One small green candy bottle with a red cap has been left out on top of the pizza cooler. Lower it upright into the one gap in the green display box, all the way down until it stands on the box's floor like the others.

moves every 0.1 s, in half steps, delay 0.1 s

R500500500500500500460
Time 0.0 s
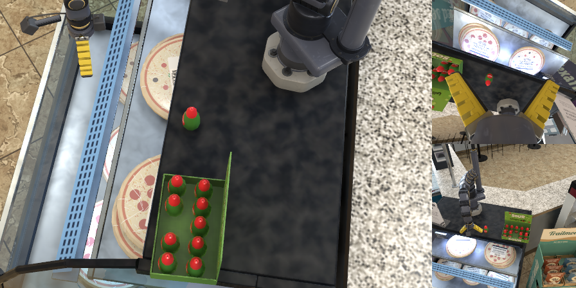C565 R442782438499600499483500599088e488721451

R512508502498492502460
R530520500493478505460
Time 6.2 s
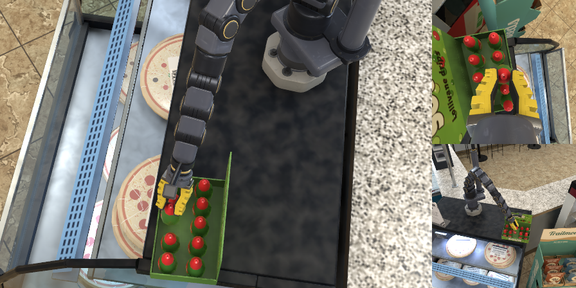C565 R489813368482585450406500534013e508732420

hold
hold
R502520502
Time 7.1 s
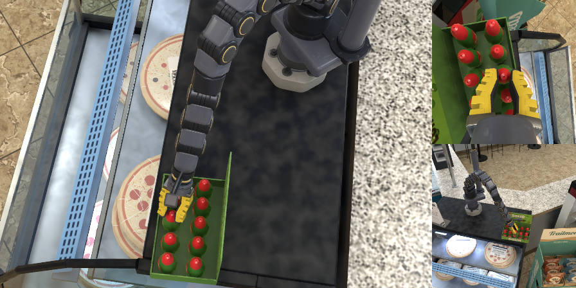C565 R489827368482585450406500534013e507740414

R500524502
R500512500
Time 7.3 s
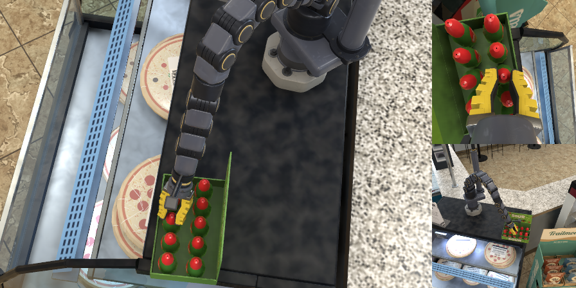C565 R490830368482585450406500534013e507743413

hold
hold
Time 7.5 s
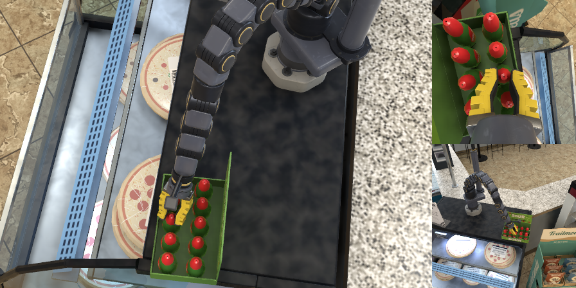C565 R489830368482585450406500534014e507744412

R500500500
hold
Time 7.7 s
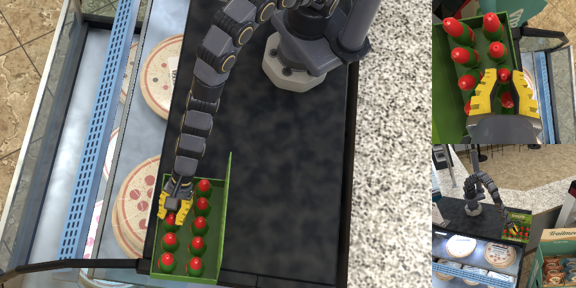C565 R489830368482585450406500534014e507744412

hold
hold
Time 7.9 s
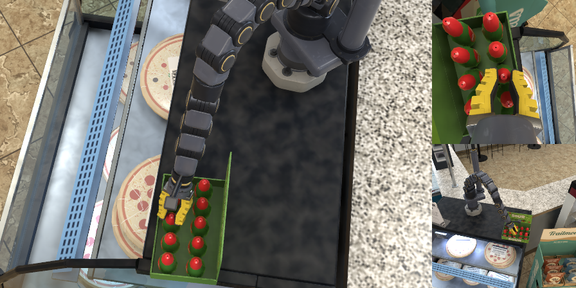C565 R489830368482585450406500534013e507744413

R500500500
hold
hold
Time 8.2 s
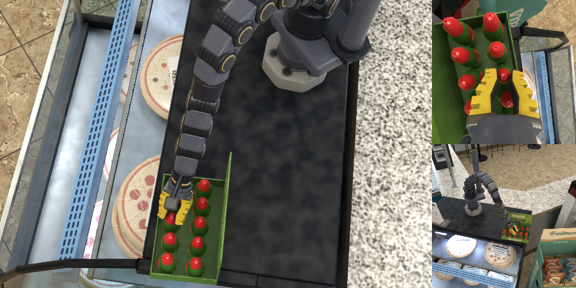C565 R489830368482585450406500534013e507744412

hold
hold
R500500500500500500530
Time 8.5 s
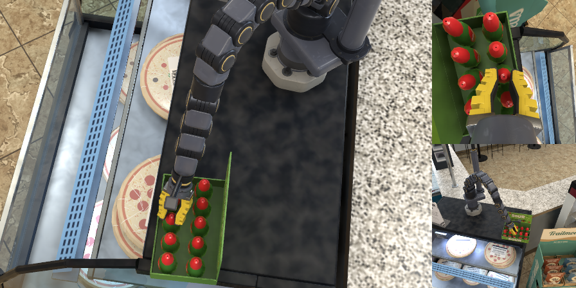C565 R489830368482585450406500534013e507744413

hold
hold
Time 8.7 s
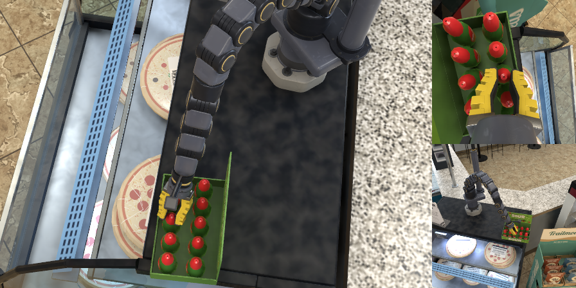C565 R489830369482585450406500534019e507744413

hold
R500492500
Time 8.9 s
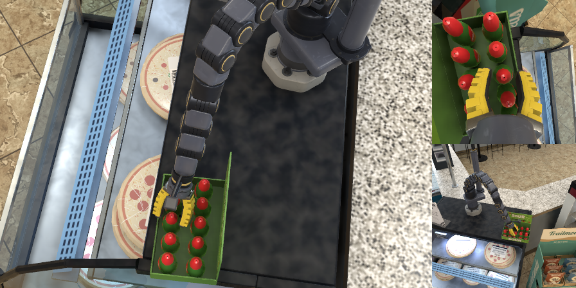C565 R489830369482585450406500534038e507744413

R500478498
R502458498
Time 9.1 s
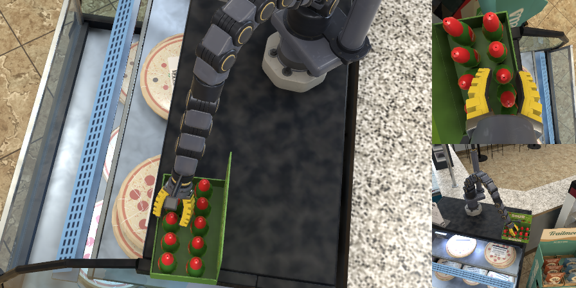C565 R489830369482585450406500534038e507743413

R502440502
R501426506500500498540
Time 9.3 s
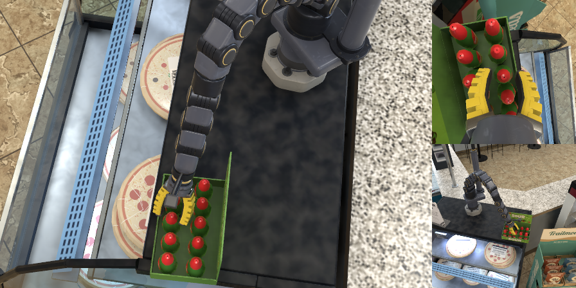C565 R490825368482585450406500534037e508740414

R503418507500500500540
R506426511500500500540
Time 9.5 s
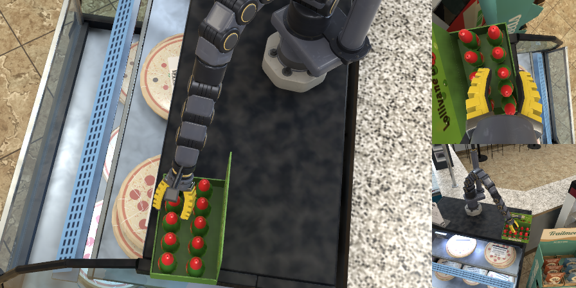C565 R490817369482585450406500534046e508734419

R506436513500500500518
R504456511
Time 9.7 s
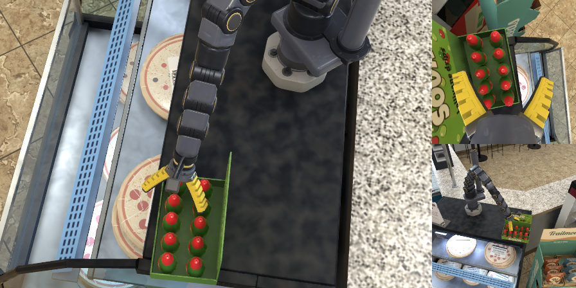C565 R490808370482585450406500534085e509727423

R501480504
hold
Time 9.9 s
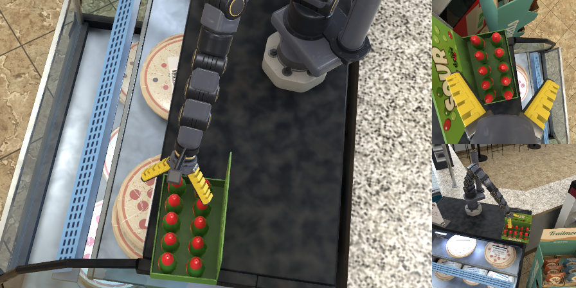C565 R491803372482584450406500534087e509724427

hold
hold
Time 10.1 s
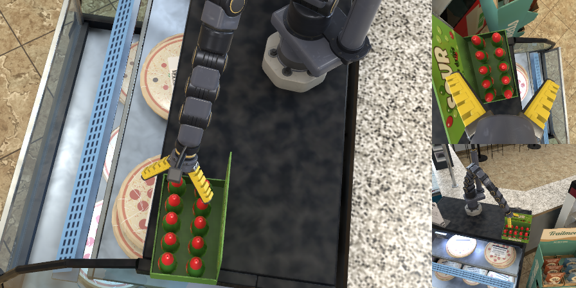C565 R491803372482585450406500534088e509723427

hold
hold
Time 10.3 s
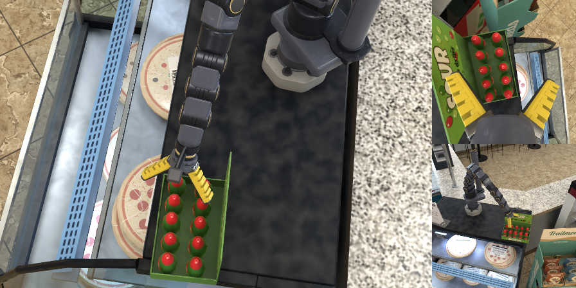C565 R491803372482585450406500534088e509723427

hold
hold
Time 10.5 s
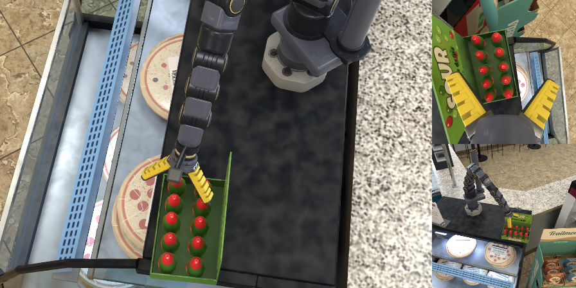C565 R491803372482585450406500534088e509723427

hold
hold
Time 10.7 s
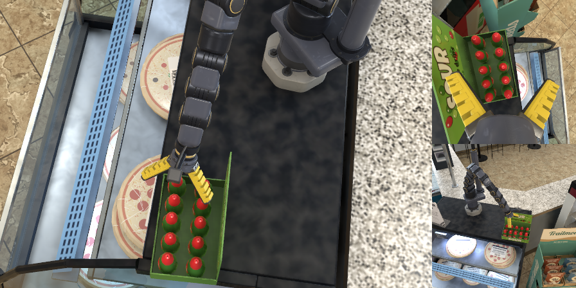C565 R491803372482585450406500534088e509723427

hold
hold
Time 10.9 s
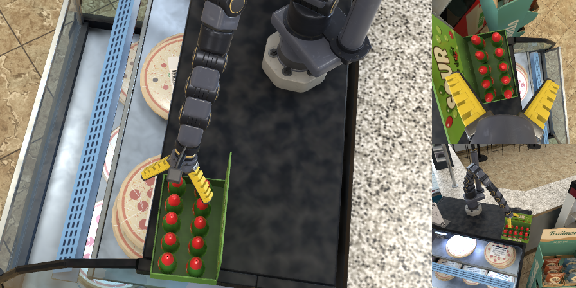C565 R491803372482585450406500534088e509723427

done
